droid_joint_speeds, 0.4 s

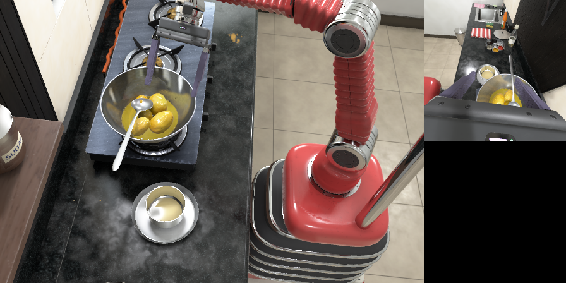R joints 22 13 87 -133 -91 -106, 550 -4 352, 14 73 -67, 98 -18 1, 115. Camera 434 759 1242, -1 -56 -83, -99 -8 6

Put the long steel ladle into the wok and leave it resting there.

[0.00, 0.00, 0.00, 0.00, 0.00, 0.00, 0.00]
